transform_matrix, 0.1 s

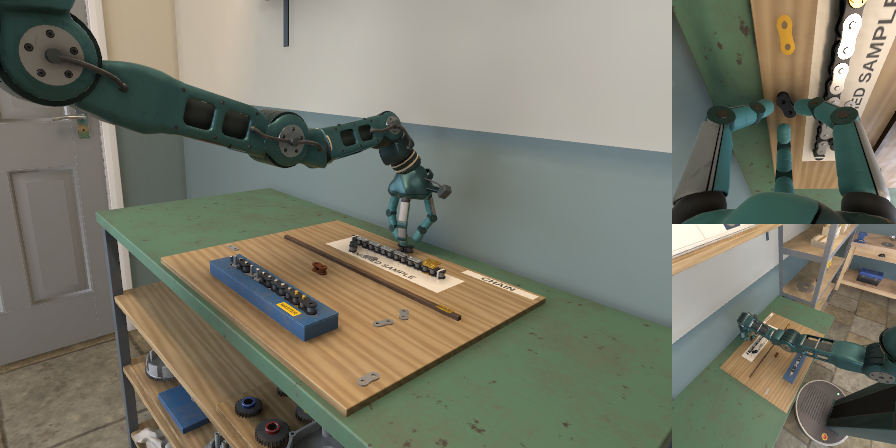R 730 0 47, 0 0 -100, -87 50 0, 29, tips 0 -23 152, 20 12 152, -20 11 153. Base. Camera -4 -648 368, 60 74 -30, 78 -62 3
matrix: -0.501 -0.866 0.002 0.730 -0.866 0.501 0.000 0.000 -0.001 -0.002 -1.000 0.047; gripper: 0.029; thumb: 0.000 -0.023 0.152; index: 0.020 0.012 0.152; middle: -0.020 0.011 0.153
base: 0.000 0.000 0.000

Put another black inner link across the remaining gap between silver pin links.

matrix: -0.508 -0.861 0.002 0.730 -0.861 0.508 0.000 0.000 -0.001 -0.002 -1.000 0.035; gripper: 0.030; thumb: 0.000 -0.024 0.153; index: 0.020 0.011 0.153
